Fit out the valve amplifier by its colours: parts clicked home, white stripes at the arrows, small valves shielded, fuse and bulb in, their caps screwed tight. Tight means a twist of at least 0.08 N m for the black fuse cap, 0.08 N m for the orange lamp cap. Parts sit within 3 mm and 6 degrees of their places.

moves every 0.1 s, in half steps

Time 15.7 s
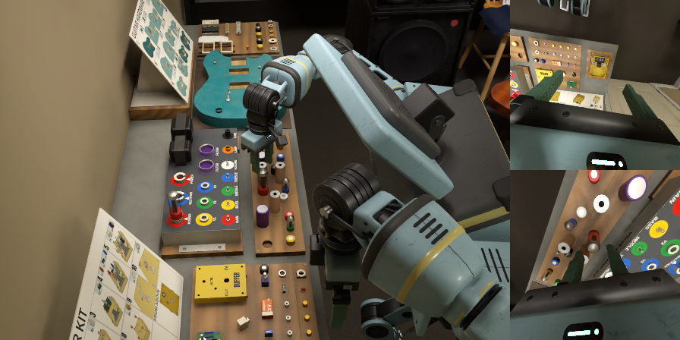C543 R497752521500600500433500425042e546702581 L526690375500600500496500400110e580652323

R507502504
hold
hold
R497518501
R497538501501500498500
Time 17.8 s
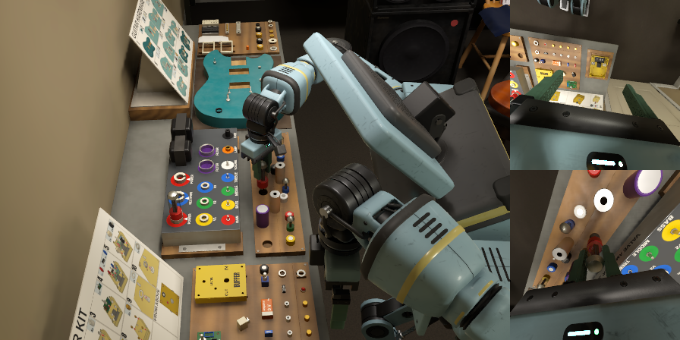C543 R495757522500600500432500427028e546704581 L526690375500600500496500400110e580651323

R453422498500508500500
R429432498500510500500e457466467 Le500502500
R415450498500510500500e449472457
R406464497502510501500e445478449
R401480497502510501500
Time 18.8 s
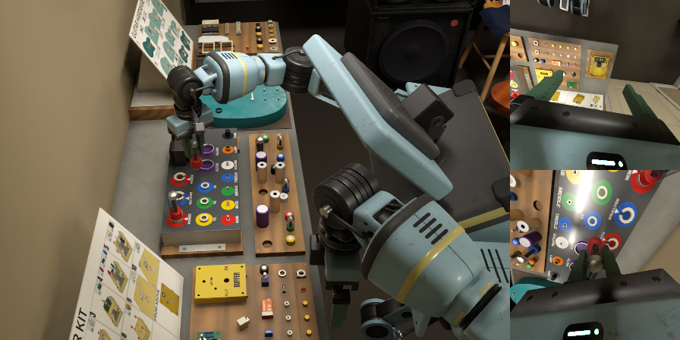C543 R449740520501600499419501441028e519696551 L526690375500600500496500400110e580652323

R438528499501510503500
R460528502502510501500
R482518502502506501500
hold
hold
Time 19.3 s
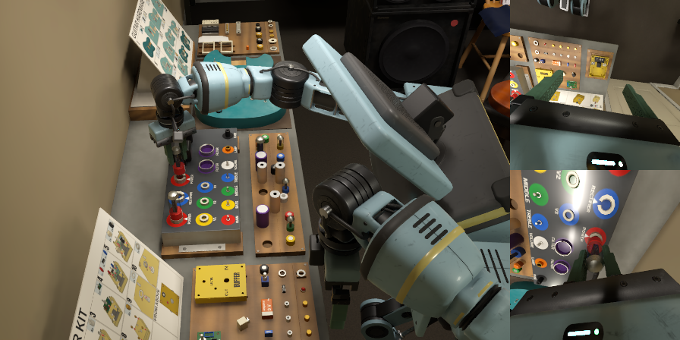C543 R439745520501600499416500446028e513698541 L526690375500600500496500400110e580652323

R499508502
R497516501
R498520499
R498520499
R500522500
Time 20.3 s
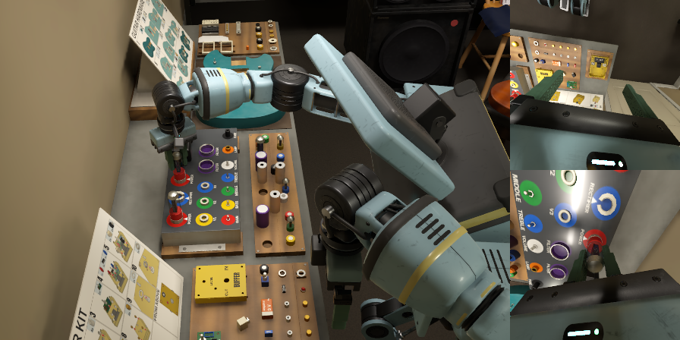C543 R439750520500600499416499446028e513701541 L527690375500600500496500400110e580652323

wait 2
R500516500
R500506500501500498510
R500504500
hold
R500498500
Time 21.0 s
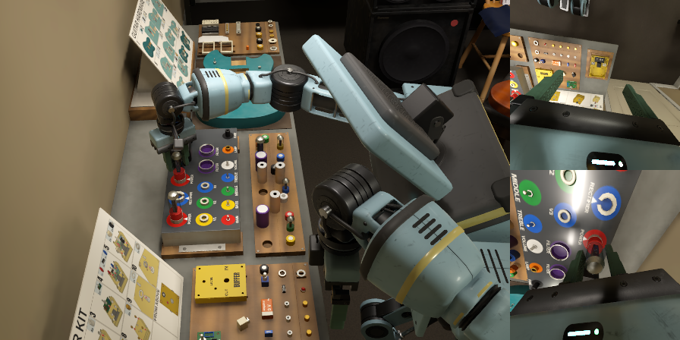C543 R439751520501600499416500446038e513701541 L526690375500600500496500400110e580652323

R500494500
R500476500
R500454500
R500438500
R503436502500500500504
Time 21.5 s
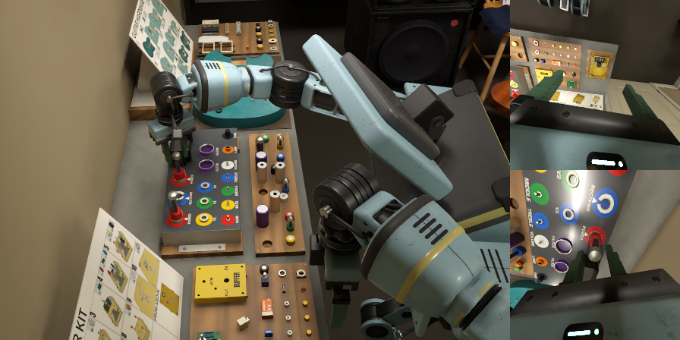C543 R439742520500600500416500446038e513697539 L526690375500600500496500400110e580652323

R523454513500502500500
R542476528
R563500547498502499500e544498592
R577512554498504499500e561502603
R585522557
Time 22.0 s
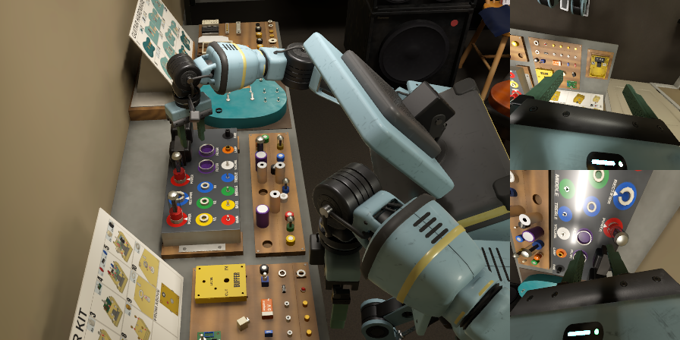C543 R452736529500600499414500448042e523694558 L526690376500600500496500400110e580651323

R587528558501504498500
R587528558
R587532558498502499500
R585534557498504499500
R583534555
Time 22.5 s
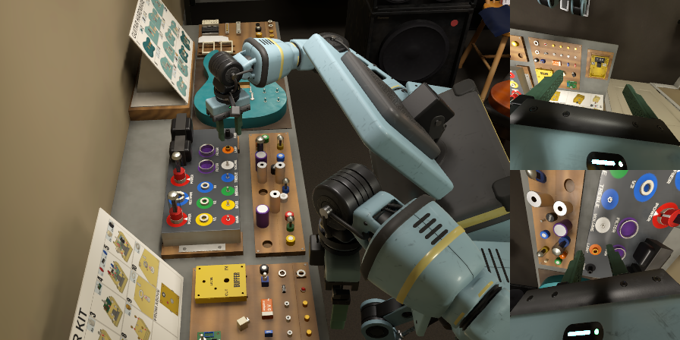C543 R476744545500600500413500451042e545700580 L526690375500600500496500400110e580652323

R582534554499502497500
R575530550499502497500
R560524540500504500500
R540518527500504500500
R520510513
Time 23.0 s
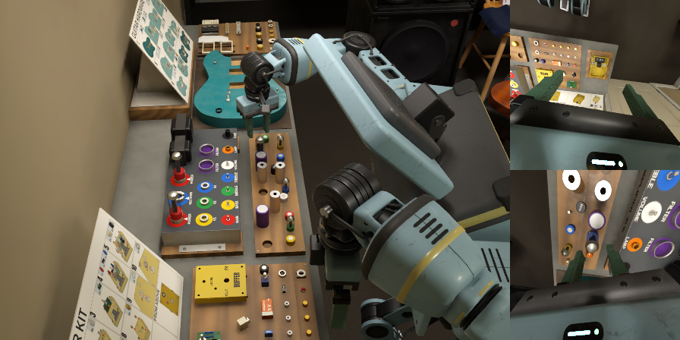C543 R493751557500600500411500454042e564705589 L526690376500600500496500400110e580652323

hold
hold
hold
R500518500
R500536500
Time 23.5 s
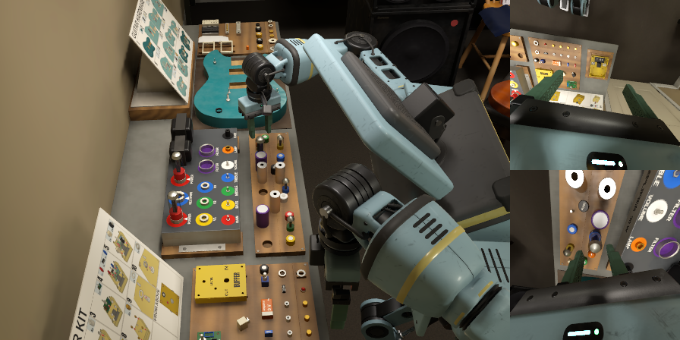C543 R494753558500600500411500454042e564705590 L526690375500600500496500400110e580652323

R499550502
R499556502e503506502
R500548500
R500530500
R501518498
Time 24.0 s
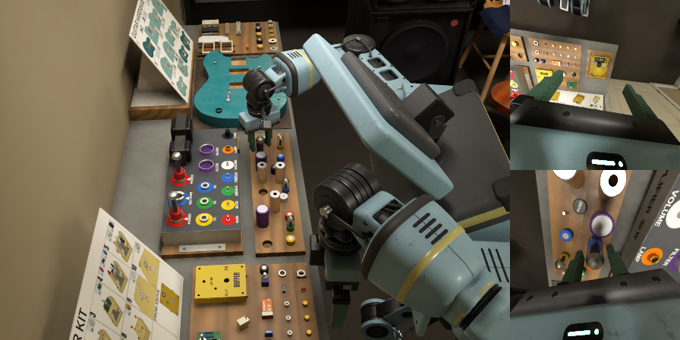C543 R494766558501600500411500454042e564707590 L526690375500600500496500400110e580652323

hold
hold
R500498500500500500478
hold
hold
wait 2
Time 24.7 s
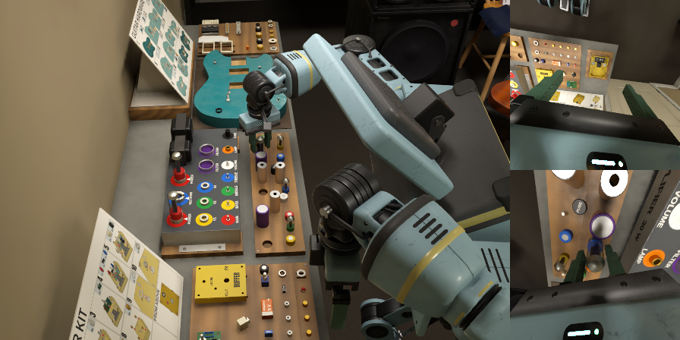C543 R494766558500600500411500454029e565707590 L526690375500600500496500400110e580652323

hold
R500498500
R500478500
R498452499500498500500
R495428497500492500500
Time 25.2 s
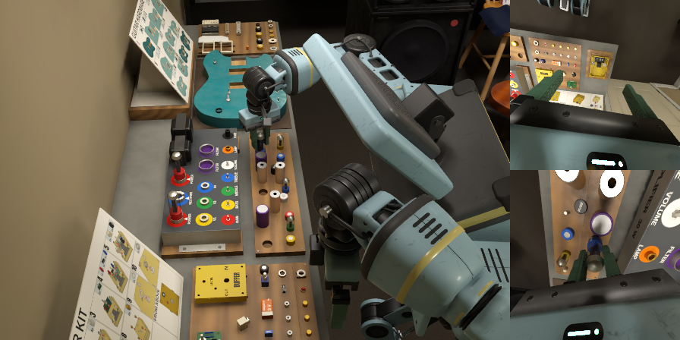C543 R494761558500600500412500453028e565706590 L526690375500600500496500400110e580652323

R488412489500484500500
R474410473500478500500
R460418459500476500500e444464472
R446434445500474500500
R437450436500474500500
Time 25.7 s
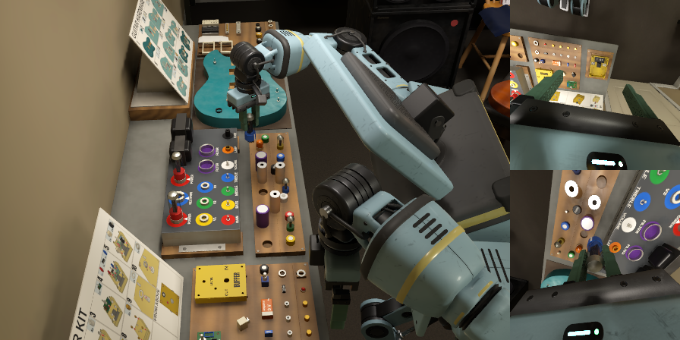C543 R485739549500600500423500436028e553699584 L526690375500600500496500400110e579652323

R432466429500474500500
R429478426500476500500
R427490425499476502500
R427498425499474502500
R427504425501474503500
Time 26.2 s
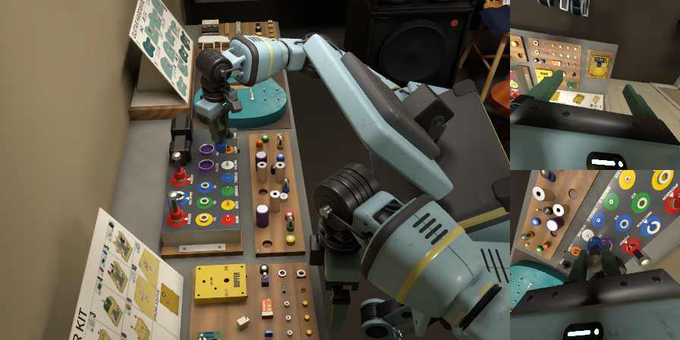C543 R466733528501600499441500419028e531695567 L526690375500600500496500400110e580652323

R427510425501474503500
R429518426500476500500
R429524426500476500500
R434528432501474503500
R442534440501474503500
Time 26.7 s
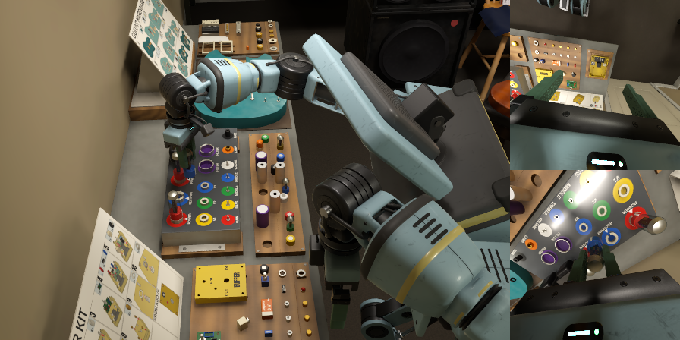C543 R446739508501600499462499407028e515696543 L526690375500600500496500400110e580652323

R458536458501474503500
R475532476501476503500
R488518492500486500500
R497506498
hold
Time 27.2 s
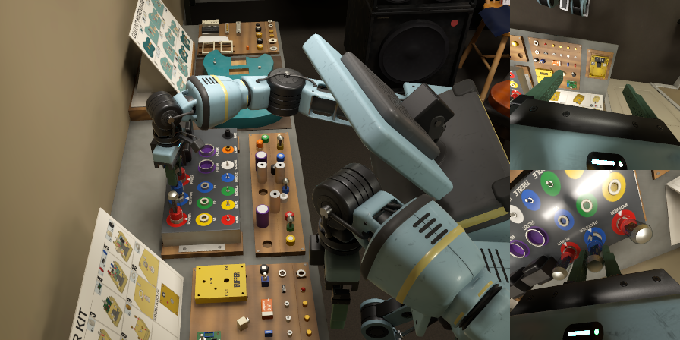C543 R440745501500600499478499402028e510699533 L526690375500600500496500400110e580652323

hold
R501504503
R501510503
R499516502
R499520502
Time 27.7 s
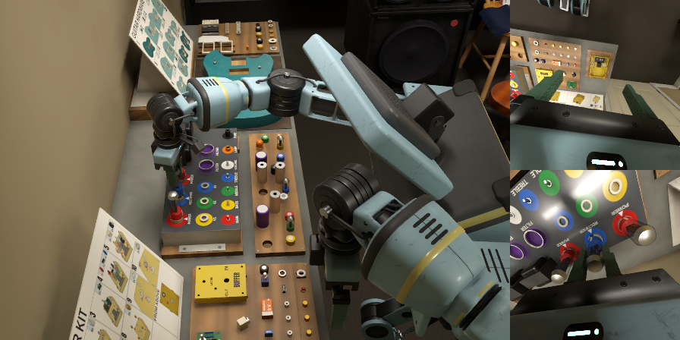C543 R440747501500600499478499402028e510700533 L526690375500600500496500400110e580652323

R499520502
R502524501
R500530500500498500500
R499534502
R499528502
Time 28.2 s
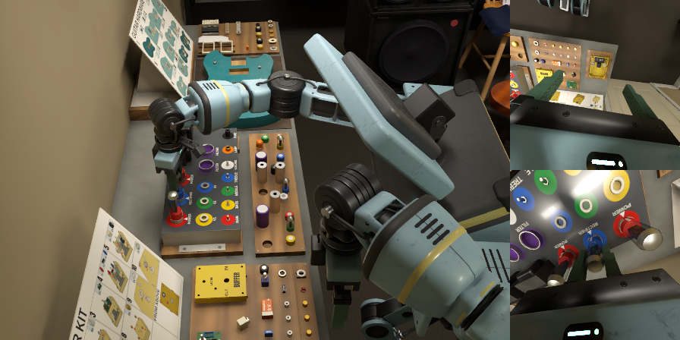C543 R440750501500600499479499402028e510701533 L527690375500600500496500400110e580652323

hold
hold
R499516502
R499504502500500500510
R499502502
hold
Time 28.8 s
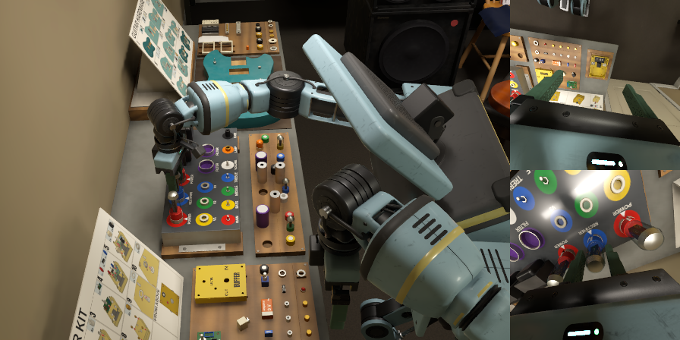C543 R440750502500600499478499402038e511702534 L526690375500600500496500400110e579652323

hold
R501496498
R500478500
R500456500
R501438498500502500500
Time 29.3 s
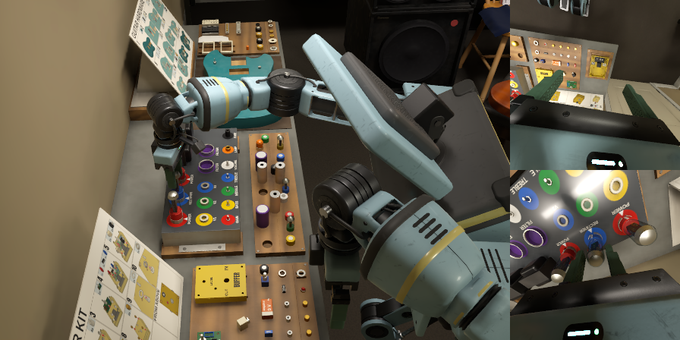C543 R440745502500600499479499402038e511699533 L526690376500600500496500400110e580652323

R506434499500502500508
R519448496500506500500e508466510 Le501500498
R538470494501512498500
R562496491499514497500
R582516485498512499500
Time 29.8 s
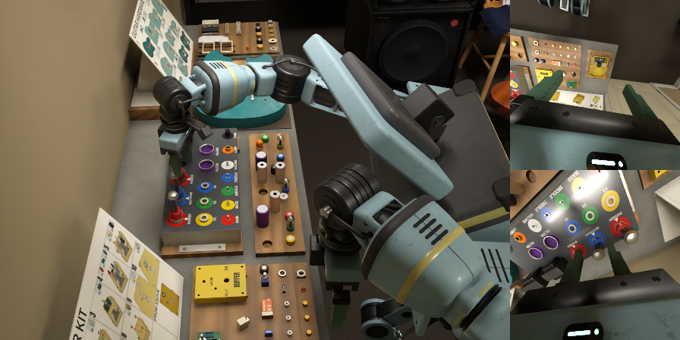C543 R448734500500600499471499404046e514693540 L526690375500600500496500400110e580652323

R590530483500512500500
R593536483500512500500
R592542482498512499500
R592546482499512497500
R588548484499512497500e522512536
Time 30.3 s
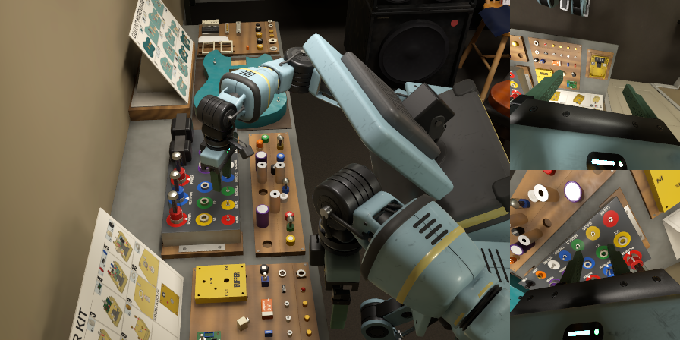C543 R473744496500600500460500408046e521698556 L526690375500600500496500400110e580652323

R586548483498514499500
R583548483498514499500
R574546487499512497500
R554538491501512498500
R537528491500512500500
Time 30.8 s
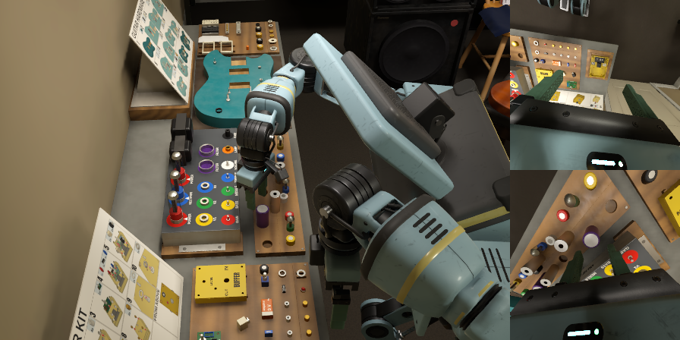C543 R494757492500600500449500414046e526702563 L526690375500600500496500400110e580652323

R518514495
hold
hold
hold
R499522502
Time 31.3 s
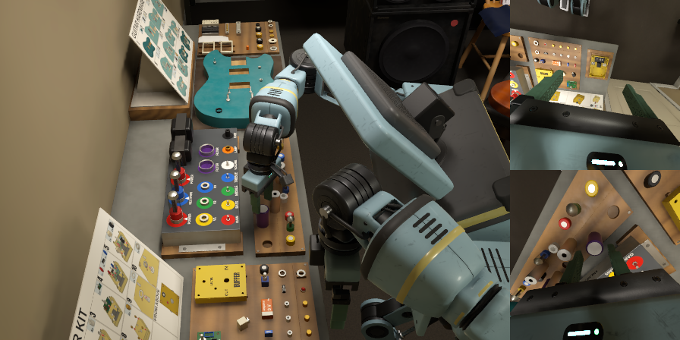C543 R496759491500600500447500416046e526703563 L526690375500600500496500400110e580652323

R501544503
R501546503
R500536500
R500520500
R500506500
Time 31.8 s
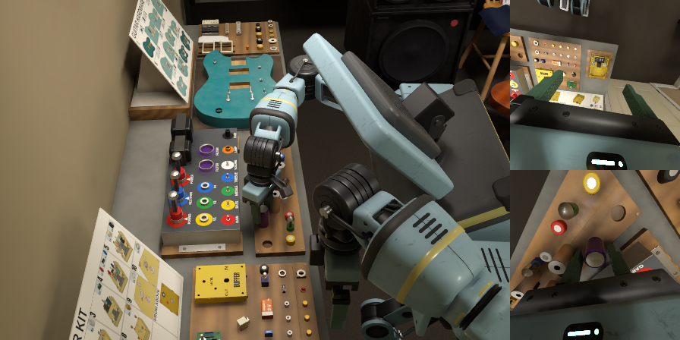C543 R496768492500600500447500416046e526708563 L526690375500600500496500400110e580652323

hold
R500500500500500500477
hold
hold
hold
R500496500
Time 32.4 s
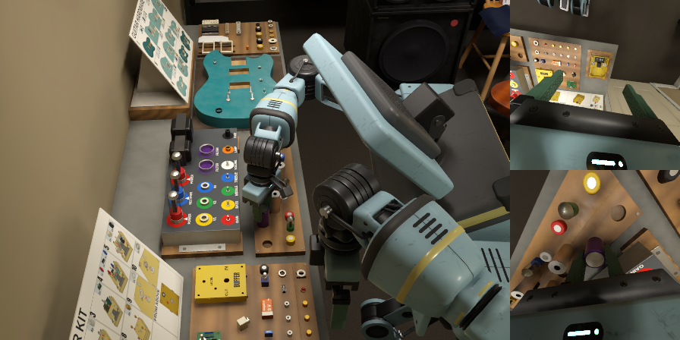C543 R496768492500600500446500416033e526708563 L526690375500600500496500400110e580652323

R500478500
R499458502e502474501
R493438507e503466502
R484428516e509464508
R465430534
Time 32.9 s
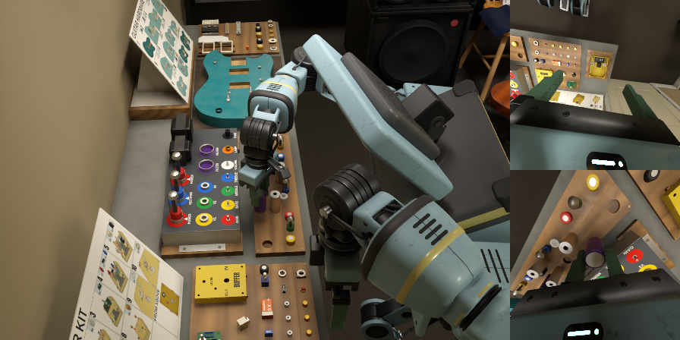C543 R493753494500600500447500415033e527701564 L526690375500600500496500400110e580652323

R446442553
R438460564
R433470568
R432482570
R432490570
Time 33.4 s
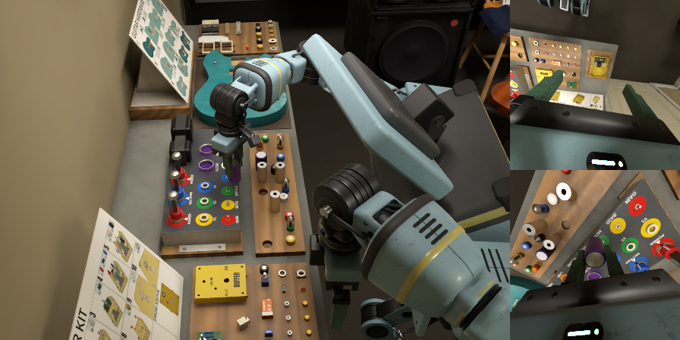C543 R476745512500600499447500415033e530698567 L526690375500600500496500400110e580652323

R431496572
R431502572
R434510567e489498491
R441516559
R458520542
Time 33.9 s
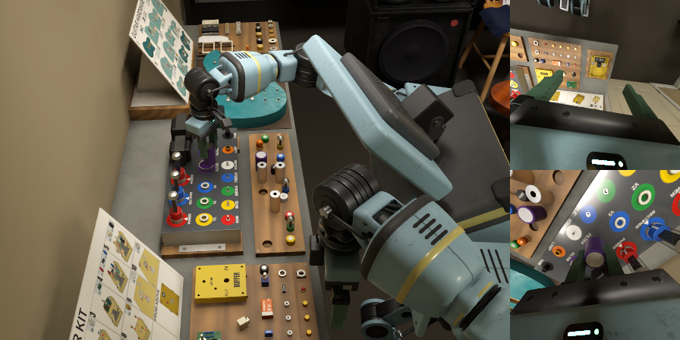C543 R458747530500600499447499415033e528699565 L526690375500600500496500400110e579652323

R475524527
R489516512
R496506502
hold
hold
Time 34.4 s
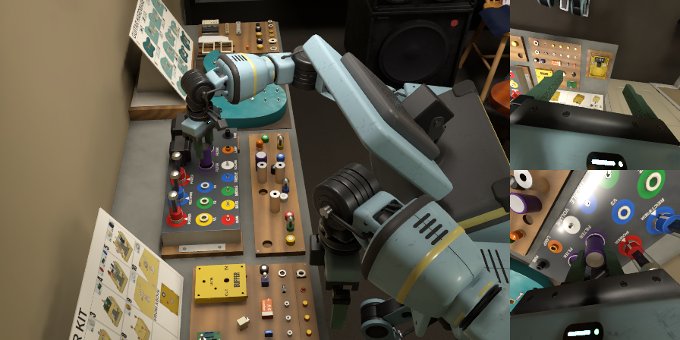C543 R456749533500600499447499415033e527701564 L526690375500600500496500400110e580652323

R501504498
R501510498
R501516498
R501520498
R500522500
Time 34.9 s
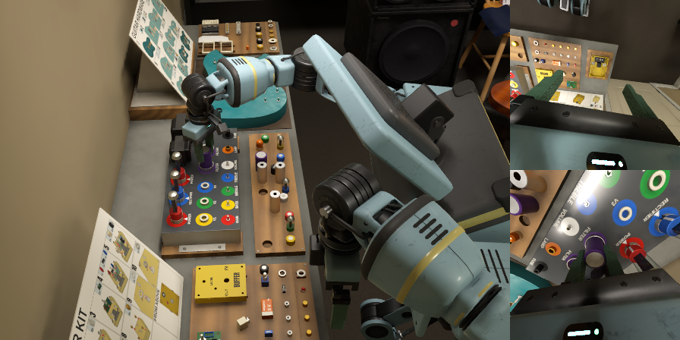C543 R456753532500600500447499416033e527702564 L526690375500600500496500400110e580652323

R500526500
R500522500
R500528500
R500538500
R500546500
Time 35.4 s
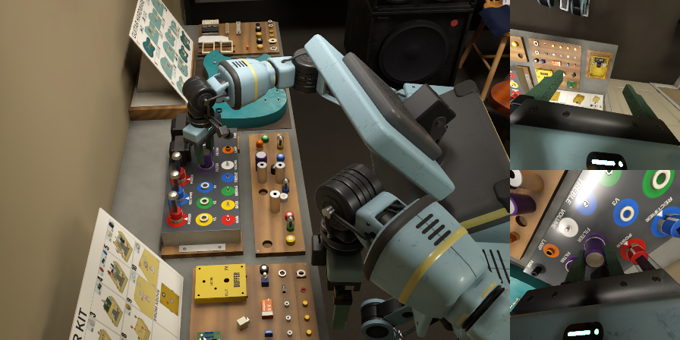C543 R456755532499600499446499416033e527703564 L527690375500600500496500400110e580652323

R503546499
hold
hold
R501524498
R501508498499500497511
R501504498
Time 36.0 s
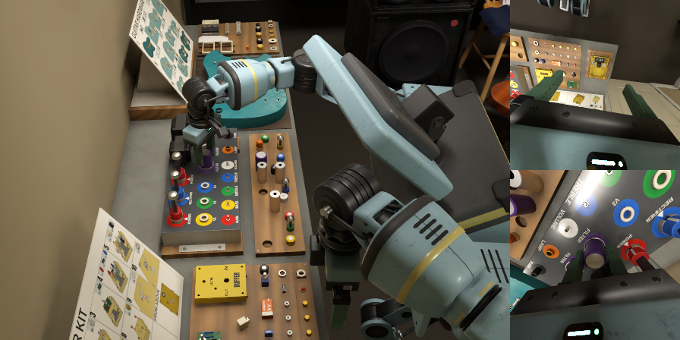C543 R456755532500600499446499416044e527703564 L526690375500600500496500400110e579652323

R500498500
hold
R500494500
R500480500
R500460500
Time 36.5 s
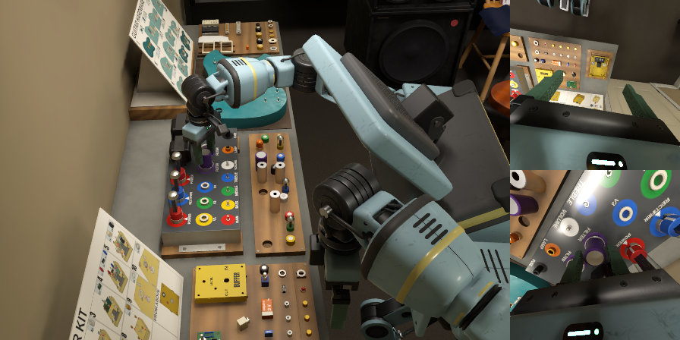C543 R456752532500600499446499416044e527703564 L526690375500600500496500400110e580652323

R506444502500502500500
R517442504500504500500
R537460513500506500500
R560484521498508499500
R578508528498508499500e562500558
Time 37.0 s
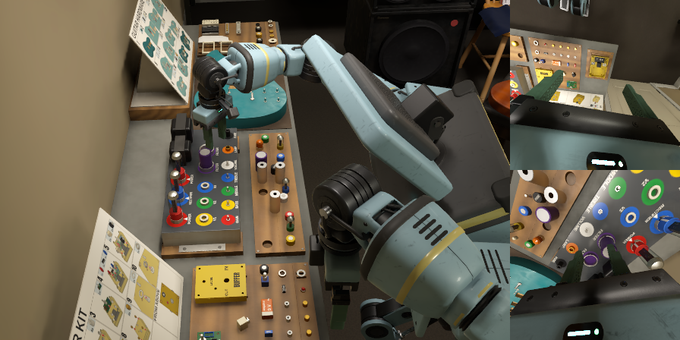C543 R466742536500600499442499419044e533699570 L526690375500600500496500400110e580652323

R585526530501508498500
R587538529501508498500
R583544527498508499500
R576546527498508499500
R568546524501508498500
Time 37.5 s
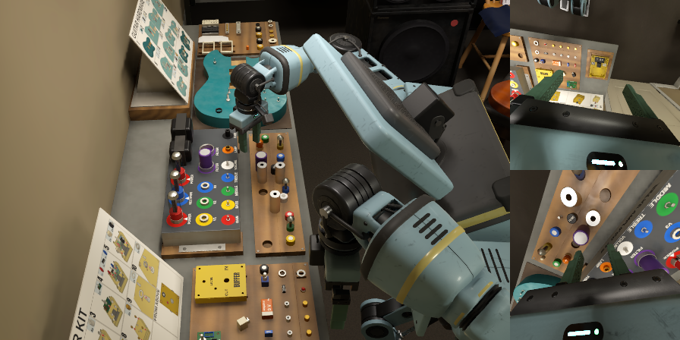C543 R489753544500600500436500423044e553703585 L526690375500600500496500400110e580652323

R549540516501508498500
R529532510498506499500
R514518504500504500500
hold
R500500500
hold
